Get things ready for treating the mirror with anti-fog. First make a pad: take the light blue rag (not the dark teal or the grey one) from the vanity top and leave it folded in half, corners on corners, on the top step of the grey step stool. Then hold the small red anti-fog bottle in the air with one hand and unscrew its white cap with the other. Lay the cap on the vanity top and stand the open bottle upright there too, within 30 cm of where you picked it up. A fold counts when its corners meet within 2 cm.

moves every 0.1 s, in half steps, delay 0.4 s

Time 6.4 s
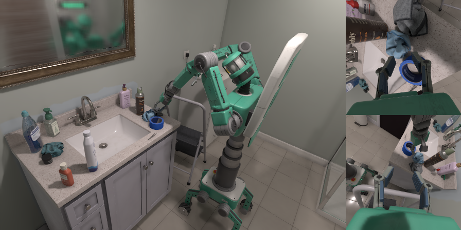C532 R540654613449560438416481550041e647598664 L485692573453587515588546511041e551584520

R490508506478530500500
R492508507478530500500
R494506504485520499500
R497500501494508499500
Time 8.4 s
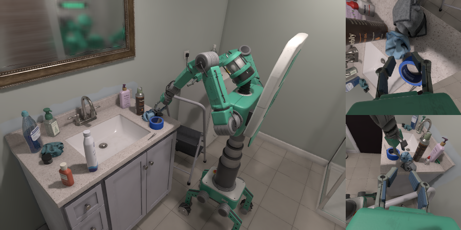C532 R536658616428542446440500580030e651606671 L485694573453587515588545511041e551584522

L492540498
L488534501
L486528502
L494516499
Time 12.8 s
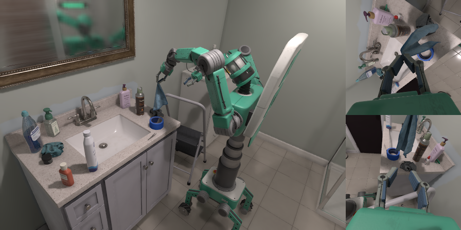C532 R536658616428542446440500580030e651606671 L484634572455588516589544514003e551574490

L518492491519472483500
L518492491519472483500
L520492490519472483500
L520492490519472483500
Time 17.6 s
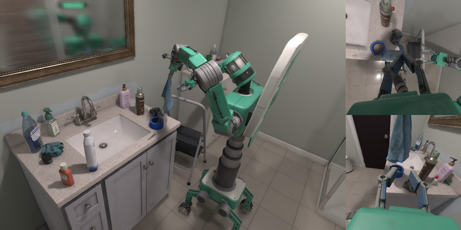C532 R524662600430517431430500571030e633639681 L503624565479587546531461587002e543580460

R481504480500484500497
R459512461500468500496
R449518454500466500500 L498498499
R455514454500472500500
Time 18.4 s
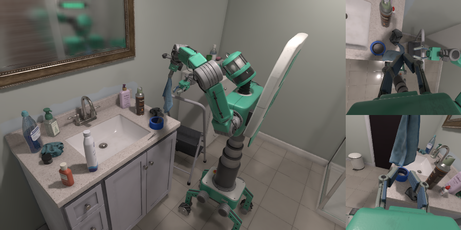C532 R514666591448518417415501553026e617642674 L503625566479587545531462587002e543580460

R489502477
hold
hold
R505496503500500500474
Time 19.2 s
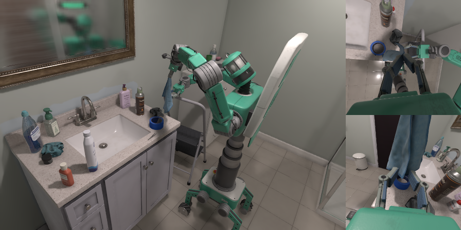C532 R507668581450517415414500551026e608645668 L503624565479587546531461587002e543580460

hold
hold
hold
hold
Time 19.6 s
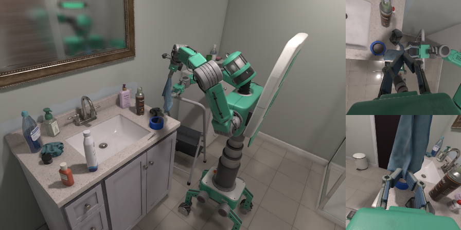C532 R507668581450517415414500551003e608645668 L503624565479587546531461587002e543580460

hold
hold
hold
hold
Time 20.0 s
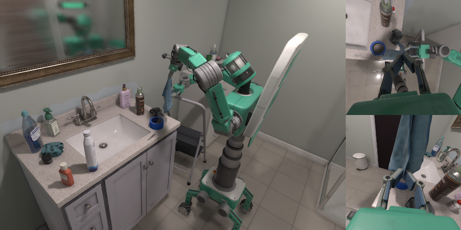C532 R507668581450517415414500551003e608645668 L503624565479587546531461587002e543580460

hold
R504496502
hold
hold
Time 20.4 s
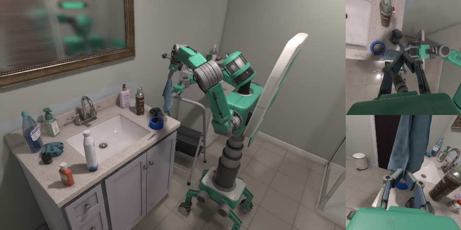C532 R507668581450517415414500551003e608645668 L503624565479587546531461587002e543580460

hold
hold
hold
hold
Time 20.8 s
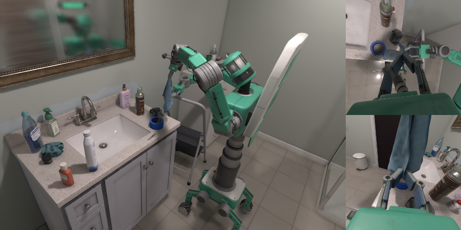C532 R507668581450517415414500551003e608645668 L503624565479587546531461587002e543580460

hold
hold
hold
R518486509502516496500 L514498504500500504500e496502505
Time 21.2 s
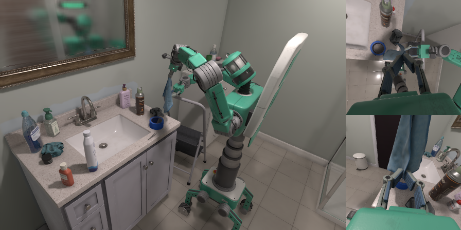C532 R507668581450517415414500551003e608645668 L503624565479587546531461587002e543580460

R533476518504530495500 L523500508500502509500e496502503
R544470523505536494500 L529502509499502511500e496500505
R543470522503536493500 L529500509499502511500e496500505
R538472522503534493500 L524504509500502509500e497500505
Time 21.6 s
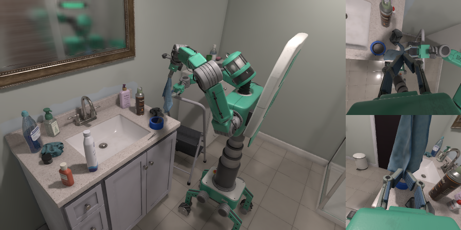C532 R508667582446518418416501555003e610643669 L503625566478586546531462587002e543580460

R536474522505534494500 L524504511500504509500e497500505
R537472520505536494500 L524502509500504509500e498500508
R539472521503536493500 L525502508498502508500e500498509
R539472521503536493500 L525502508500502509500e500498509
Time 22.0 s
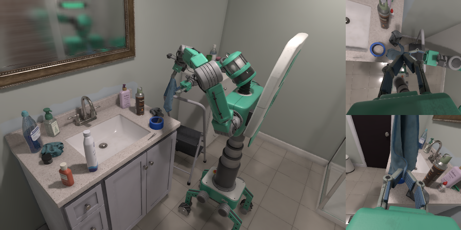C532 R517662587427523435434503575003e621631673 L509626568473585546535465587002e543580460

R539472521505536494500 L524502509500502509500e500498509
R539474521506536492500 L524504509500502509500e500498509
R539474521504536491500 L524502509500502509500e502496510
R539472521503536493500 L525502508500502509500e502496510
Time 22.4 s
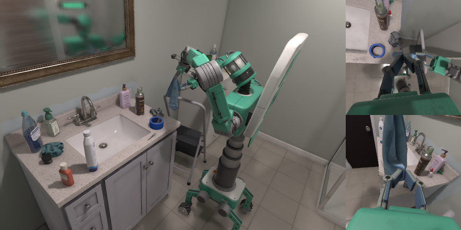C532 R526655592413530461460503592003e630615670 L514627570467582546540468586002e544579461

R538472522503536493500 L525502508500504509500e502496510
R536472522501534489500 L524504509500504509500e503496512
R537472520495532487500 L524502509500502509500e505496513
R537472520490532484500 L524502509500502509500e505496513
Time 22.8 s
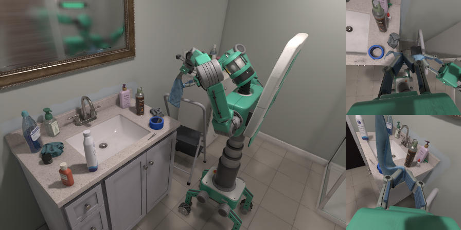C532 R533651596408535483482502598003e638600662 L518628572463580547543471585002e545578462

R536472522487530485500 L525504508500502509500e505496513
R536470522487530485500e534478480 L525502508500502509500e505496513
R536472522487530485500e523494498 L524502509500502509500e506496516
R536472522486530482500e514502507 L524504511498504508500e506494516
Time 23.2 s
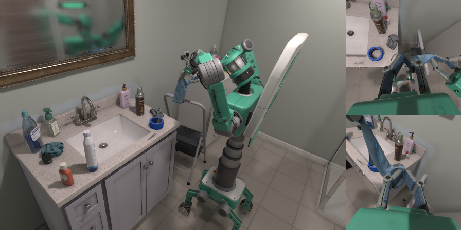C532 R541645602410543504507505600003e647588652 L523629574458578547547474584002e546577464

R536474522486530482500e511504510 L524504509498504508500e506494516
R536474522485530484500e513498502 L524502509500502509500e507494514
R536472522487530485500e516494494 L525502508500502509500e508494517
R537470520487530485500e509500500 L523502507499502511500e508496515
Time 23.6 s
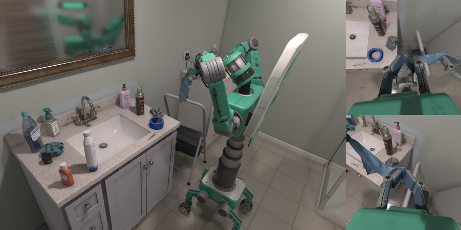C532 R549639607419555519531513594003e653586651 L528631576454575548550477583002e548576467

R535474519487528485500e498506508 L522502506500502509500e508496515
R521486512494518490500e494506508 L514502504500502504500e504498511
R507494503 Le500500504
R501496498500502500500 L501498498
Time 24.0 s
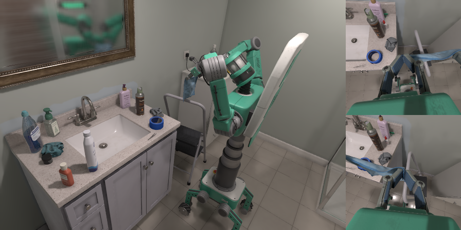C532 R557634612431566529552517583003e657585651 L533632578450572548553481583002e550575470

hold
hold
hold
R502498496 L502496496
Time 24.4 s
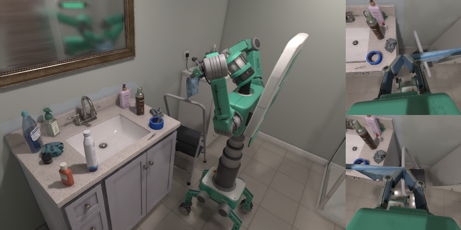C532 R559632613437570533560518578003e656586652 L535632579449571549554483582002e551574471

R500498496
R500498496
hold
hold
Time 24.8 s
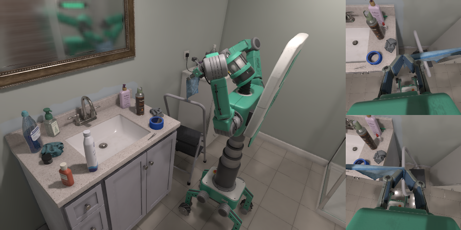C532 R559632613437570532560518578003e656586652 L535632579449571549554482582002e551574471

hold
hold
hold
hold
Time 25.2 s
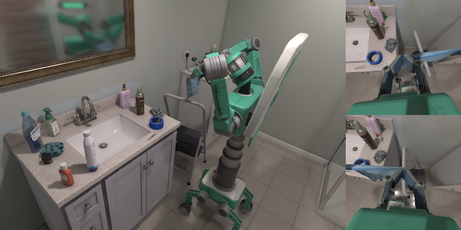C532 R559632613437570532560518578003e656586652 L535632579449571549554482582002e551574471

hold
hold
hold
hold
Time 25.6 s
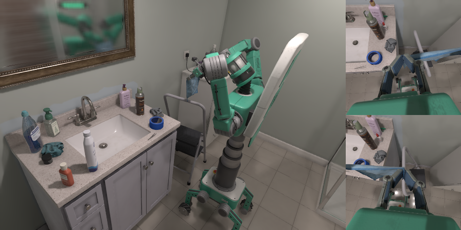C532 R559632613437570532560518578003e656586652 L535632579449571549554482582002e551574471

hold
hold
hold
hold
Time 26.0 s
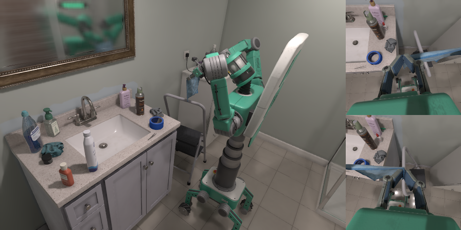C532 R559632613437570532560518578003e656586652 L535632579449571549554482582002e551574471

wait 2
B499497501
B497492503
B495485507
L509496504499500502500 B493478511
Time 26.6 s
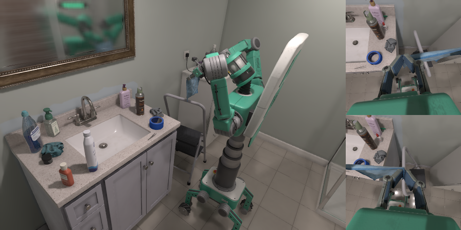C532 R559632613437570532560518578003e656586652 L535632579449571549554482582002e551574471

B490471514
B487464517
B486458520
B484453523
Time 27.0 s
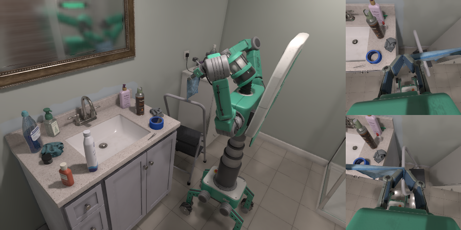C532 R561632614436570532558517580003e659586656 L538632579448571548552482583002e558574473

B482449525
B481445527
B480440529
B479437530
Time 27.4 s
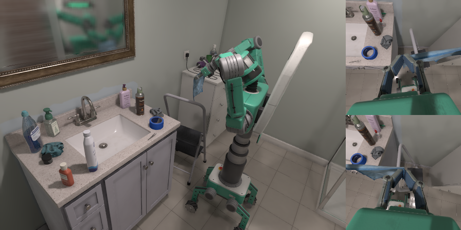C532 R573632622434570527553517583003e668586670 L552632586445570545547483586002e578574481

B479435531
B479434532
B478433532
B478433532
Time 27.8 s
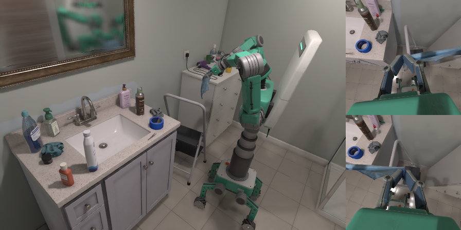C532 R590632635432570521545517588003e678586689 L572632597441570539539483591002e604574493

B478434532
B479437531
B479439529
B480442528
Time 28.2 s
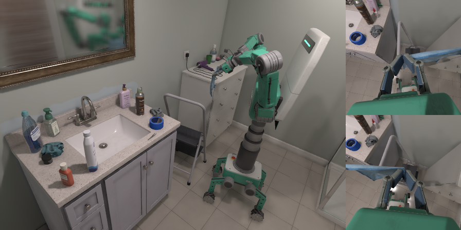C532 R603632648430570515537518591003e687586711 L589632609437571533531483594002e633574510

B482446526
B484451524
B485456521
B487462518
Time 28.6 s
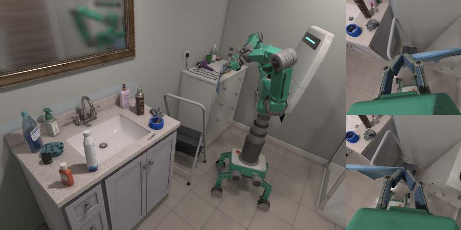C532 R616632663429570508529518594003e693586733 L605632623435570527522483596002e659574527

B489469515
B492475512
B494482509
B496489505
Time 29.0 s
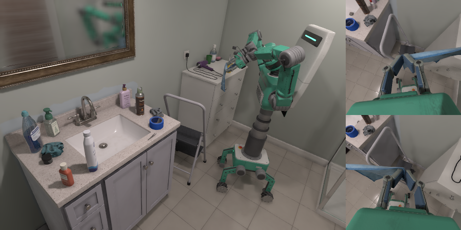C532 R625632675429570503522518596003e697586749 L617632634433571523515483597002e676574541

hold
hold
hold
hold
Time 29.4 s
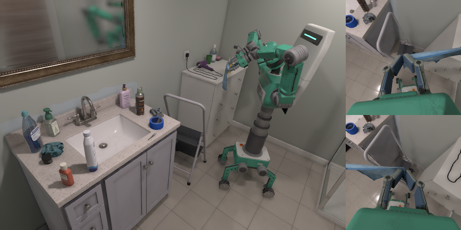C532 R628632680429570501520518596003e697585756 L621632639432571521513483598002e683575547

hold
hold
hold
hold
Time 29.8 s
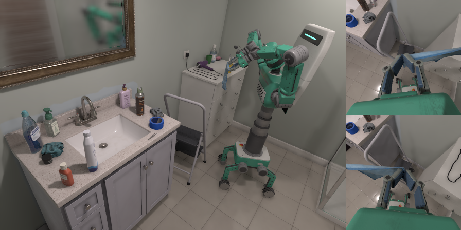C532 R627632679429570502520517597003e698586756 L621632638432571521513483598002e683574548

hold
hold
hold
R503500499 L503500499
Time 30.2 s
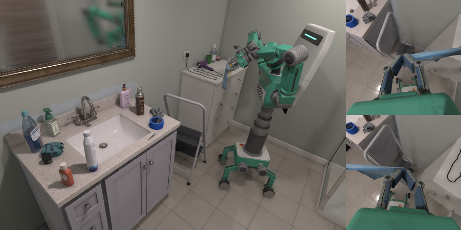C532 R628632680429570502520518596003e698586757 L621632639432571521513483598002e683574549

R503506499e497510501 L503506499e497510501
R503516499e497522501 L503516499e497522501
R503526499e500532500 L501526498e497532501
R501534498e498538499 L501534498e499538502
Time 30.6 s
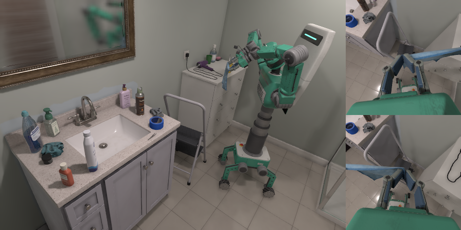C532 R628633680429570502520518596003e698586757 L621633639432571521513483598002e683574549

R501542498e497542501 L503544499e498540504
R503548499e496544500 L503548499e498540504
R503546499e497542501 L503546499e496540503
R503540499e497542501 L503540499e497540501
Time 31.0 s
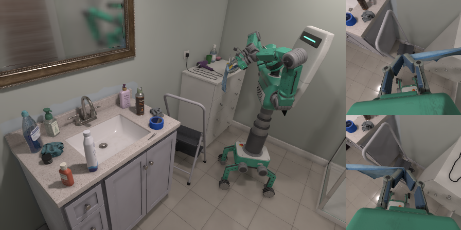C532 R628639680429570502520518596003e698592757 L621639639432571521513483598002e683580549

R503536499e497542501 L503538499e497540501
R503534499e499542502 L503534499e498540499
R503536499e498542499 L503536499e498542499
R503538499e498542499 L501538498e497542501
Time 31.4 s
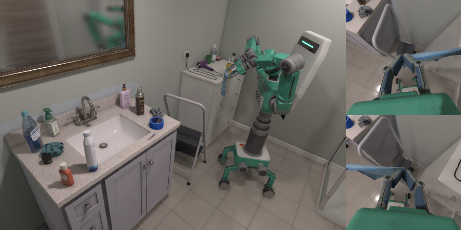C532 R628649680429570502520518596003e698601757 L621649639432571521513483598002e683589549

R501538498e498542499 L501538498e497542501
R500538500e497542501 L503538499e497542501
R502536501e499542502 L503536499e498540499
R503536499e499542502 L503538499e497540501
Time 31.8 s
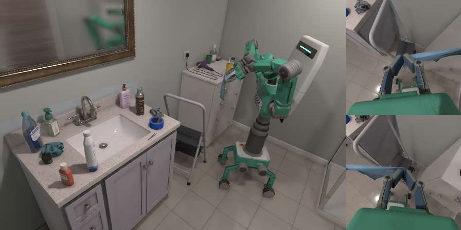C532 R628658680429570502520518596003e698610757 L621658639432571521513483598002e683598549

R503538499e498542499 L503538499e497540501
R503540499e497542501 L503538499e497540501
R503538499e497542501 L501538498e499540502
R503534499e500542500 L501536498e498540499
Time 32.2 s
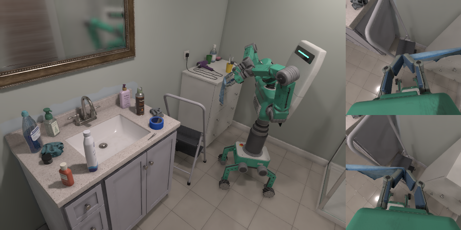C532 R628667680429570502520518596003e698619757 L621667639432571521513483598002e683607549

R503534499e500540500 L503536499e498542499
R503538499e498542499 L503538499e497542501
R500540500e497542501 L503538499e497542501
R500538500e497542501 L503536499e497542501
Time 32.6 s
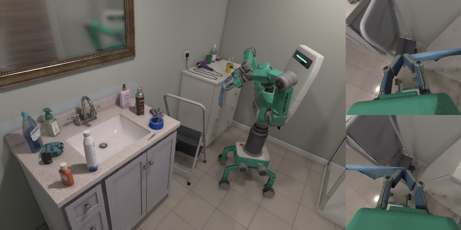C532 R628676680429570502520518596003e698628757 L621676638432571521513483598002e683616549

R503532499e500542500 L503532499e498542499
R503522499e502538501 L501522498e499540497
R503510499e500524500 L501512498e498524499
L503502499
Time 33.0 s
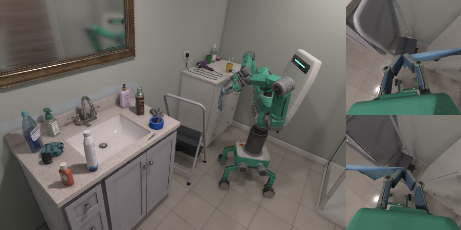C532 R628686680429570502520518596003e698637757 L621686639432571521513483598002e683625549

hold
hold
hold
hold
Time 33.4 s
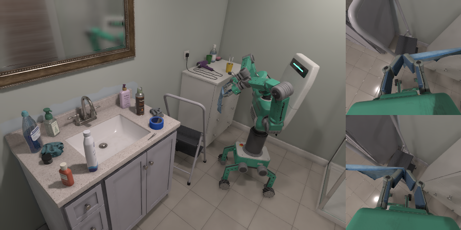C532 R628688680429570502520518596003e698642757 L621688638432571521513483598002e683631548

hold
hold
hold
hold
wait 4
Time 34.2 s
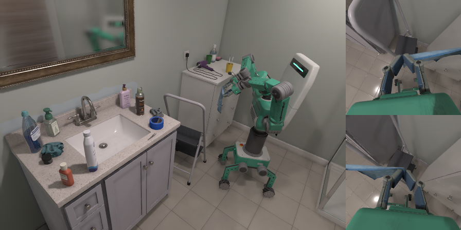C532 R628689680429570502520518596003e698642757 L621689638432571521513483598002e683631548

hold
hold
hold
hold
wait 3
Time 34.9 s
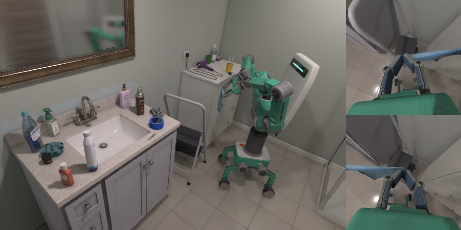C532 R628689680429570502520518596003e698642757 L621689638432571521513483598002e683631548

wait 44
R499504502 L499504502
R479534517504506495500 L486534516500498504500e459508521
R458564533509510491500 L471566533501496507500e419520539
R445580541510512489500 L462582542501496507500e402530549
R449580542510512489500 L467582542501498507500e400536552
R453580540510512489500 L470580539502498510500e422532563
R453580540510512489500 L469580538502498510500e445524574
R453578540511512490500 L468580540503496508500e455526581
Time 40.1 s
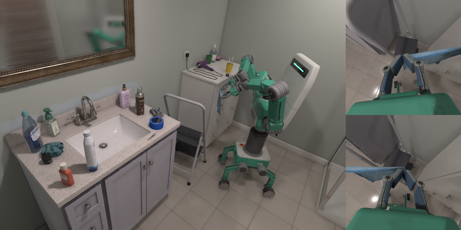C532 R621699684433573508525513596003e691645756 L616699643430568520511483598002e669634556

R453578540511512490500 L468578540503496508500e456532583
R450578540511512490500 L467580537500498509500e454540582
R453572538510510489500 L469576536500498509500
R475544521505506494500 L482544520
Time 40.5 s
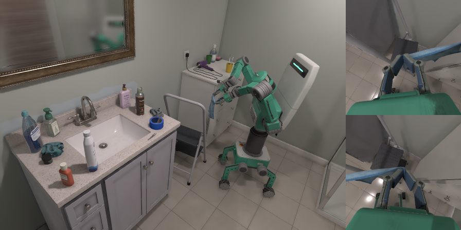C532 R608719694442578521536502593003e680651753 L608720653425563519510483598002e655641571

R495512506503502499500 L496512505
hold
hold
hold
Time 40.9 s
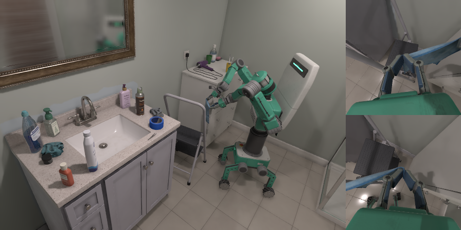C532 R599735702450581530542493590003e670657750 L601735661421559518509483598002e647648586

R501496498
R502494496 L500494496
R500494496
hold
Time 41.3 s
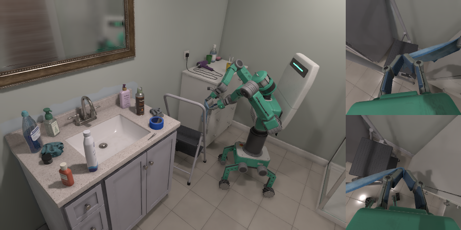C532 R599735702449581530542493590003e670657750 L601735661421559518509483598002e647648586

hold
hold
hold
hold
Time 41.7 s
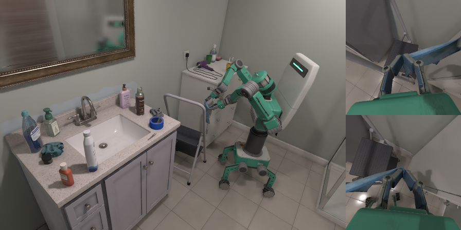C532 R599734702449581530542493590003e670657749 L601735661421559518509483598002e647648586

Re505488485
Re517462459
R502496496e527446438
Re531444426
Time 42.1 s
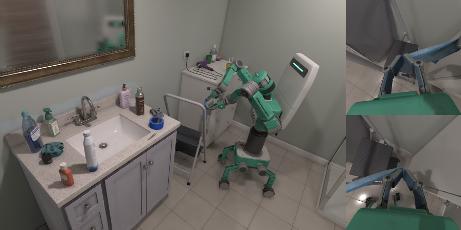C532 R599734702449581530542493590003e670657749 L601735661421559518509483598002e647648586

Re531450422 L502498496
Re530456419
R503496499e529464416
Re528472414
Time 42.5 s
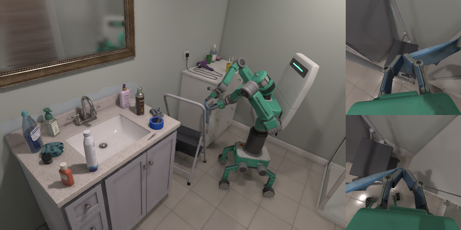C532 R599735702449581530542493590003e676646737 L601735661421559518509483598002e647648586

Re520482425
hold
hold
hold
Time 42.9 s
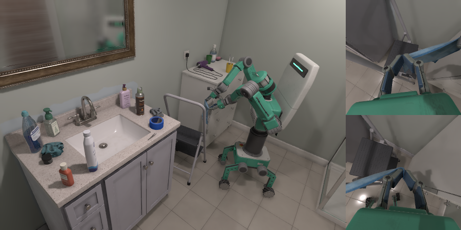C532 R599735702449581530542493590003e684638719 L601735661421559518509483598002e647648586

hold
hold
hold
hold
